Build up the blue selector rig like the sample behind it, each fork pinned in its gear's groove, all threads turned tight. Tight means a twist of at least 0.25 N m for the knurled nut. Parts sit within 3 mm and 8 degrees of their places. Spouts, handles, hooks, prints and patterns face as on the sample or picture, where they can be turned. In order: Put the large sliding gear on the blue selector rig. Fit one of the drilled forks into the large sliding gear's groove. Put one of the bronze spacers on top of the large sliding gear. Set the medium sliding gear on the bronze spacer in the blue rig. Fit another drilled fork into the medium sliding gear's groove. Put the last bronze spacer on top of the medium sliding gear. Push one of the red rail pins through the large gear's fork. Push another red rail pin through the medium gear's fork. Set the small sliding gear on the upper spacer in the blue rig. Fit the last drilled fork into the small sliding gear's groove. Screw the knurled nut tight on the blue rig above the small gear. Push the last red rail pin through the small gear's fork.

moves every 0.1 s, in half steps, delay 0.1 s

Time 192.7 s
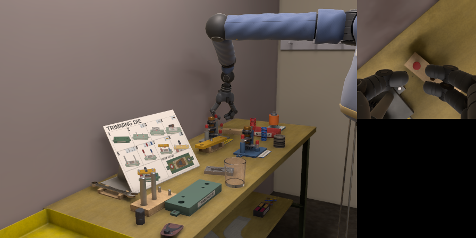C513 R560623790498599515597498524024t500476659i515523660m485522660e547492678

R494532515473500476500
R498528506486500488500
R501524498t500505500i500496500m500496500
R502516494t500506500i500495500m500495500
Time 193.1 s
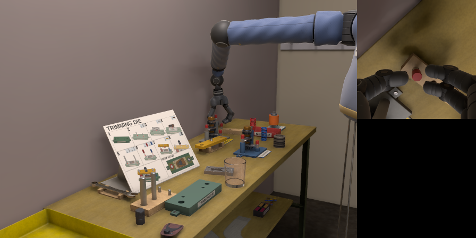C513 R560630792510600502597490524023t500477659i515522660m485522660e553498689

R502510496m500495500
R503506499t500504500i500495500m500495500
Rt500503500i500495500m500495500
Rt500503500i500495500m500495500
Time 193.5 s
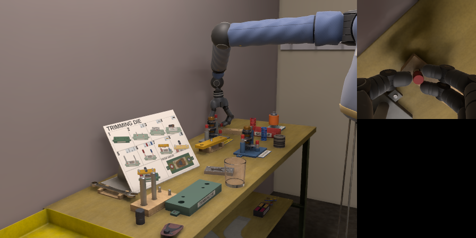C513 R560632792509600503597491524011t500483659i515516660m485515660e553500689

Rt500503500i500495500m500495500
Rt500499500i500495500m500495500
Rt500500499i500500499m500499499
Rt500502498i500499499m500499498
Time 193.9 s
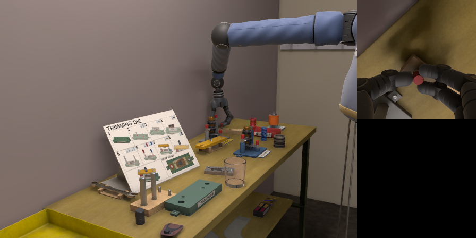C513 R560632792509600503597491524007t500482659i515512660m485511661e553499689

Rt500506497i500499499m500498498
Rt500506497i500497498m500497498
hold
Rt500505498i500495498m500496498
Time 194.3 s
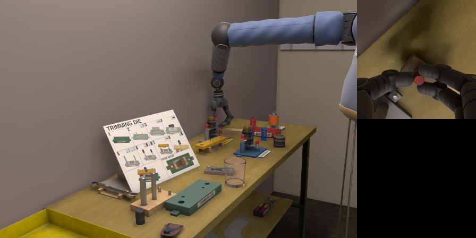C513 R560632792509600503597491524005t500485658i515513659m485512660e553500689

hold
hold
hold
R503490499
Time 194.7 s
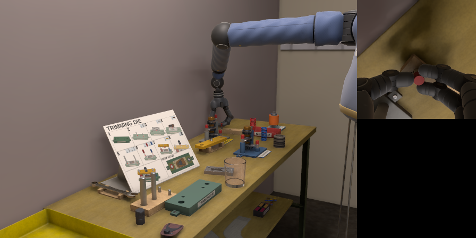C513 R560632792509600503597491524004t500485658i515512660m485511659e553499689

R503482497
R502468494
R504454491502500501500
R507438479508500508500
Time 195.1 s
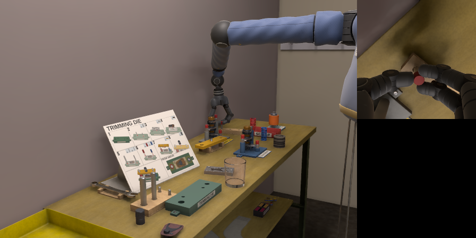C513 R560627792509600503597491524004t500485658i515512660m485511659e552496687

R513430464514500512500e472454441
R521430444522502520500e464448414
R526438431528504527500
R529446423534504533500
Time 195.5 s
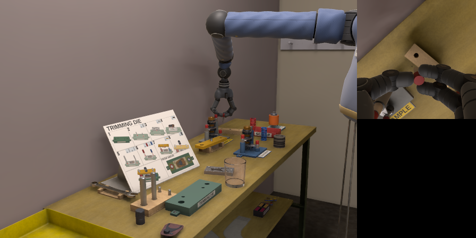C513 R563613782494598519598502522004t500485658i515512660m485511659e544484668

R533454420537504537500
R537458411536506539500
R538460403532508539500e484484418
R537460399520508530500e492476440
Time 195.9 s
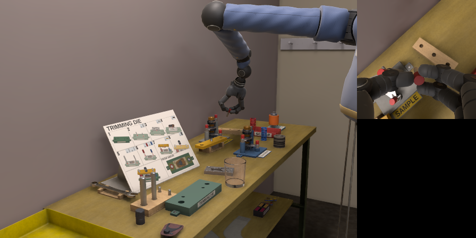C513 R569603764469584544595524521004t500485658i515512660m485511659e539478647

R539462395505508519500
R537466394488508504500
R534468395472510489500e507434457
R530474402463510474500e512428455
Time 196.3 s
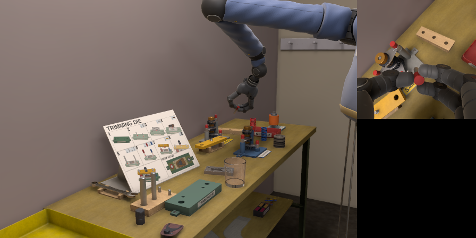C513 R577596741468585542595529513004t500485658i515512660m485511659e539467636

R528480406456510465500e512438455
R527488409455510462500
R526494411458508461500
R525508419464506466500
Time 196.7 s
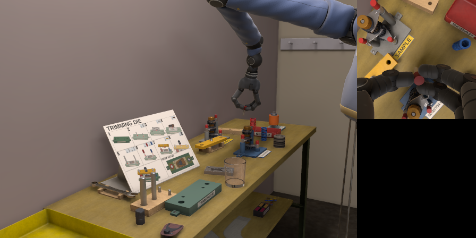C513 R583594721493598516600507501004t500485658i515512660m485511659e541457625

R521518429471506471500
R516526450481504479500
R512530466487502488500
R507524483493500495500
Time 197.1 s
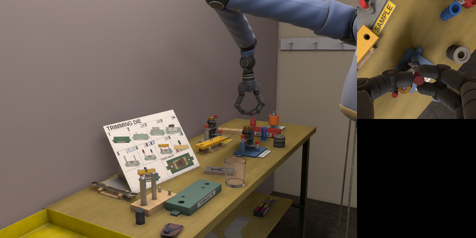C513 R587600709508600501600492498004t500485658i515512660m485511659e540461622

R503516493
R502506496
hold
hold
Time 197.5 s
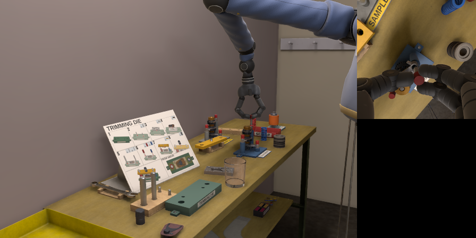C513 R587603709509600500600491498004t500485658i515512660m485511659e539463622

R499502497504500500500
R497506497507500499500e497516481
R497508497505500498500e497514486
R501508498
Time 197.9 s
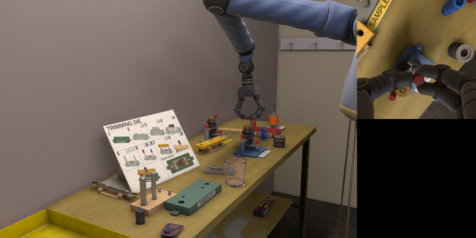C513 R586604709510599503600490498004t500485658i515512660m485511659e539464619

R504510500
R504510500
R505510498i500495497m500497500
R505510498
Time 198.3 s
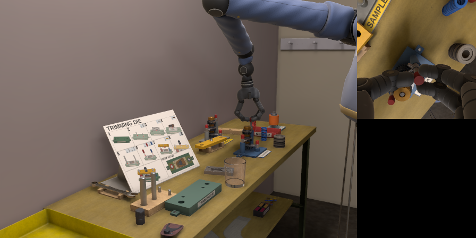C513 R587607709510599503599490498004t500485658i515512660m485511660e538467620

R505510498
R503510497
R503512497
R503514497
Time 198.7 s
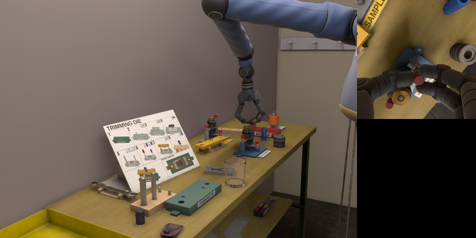C513 R587610709510599503599490498004t500485658i515512659m485511660e538470621

R503514499
R501514498
R501508498
hold
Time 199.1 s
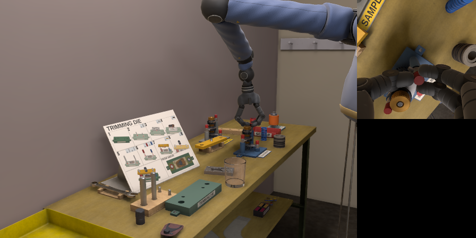C513 R587613709510599503599490498004t500486658i515512659m485511660e537472621

Ri500496499m500496498
hold
hold
Rt500502498i500499499m500499498
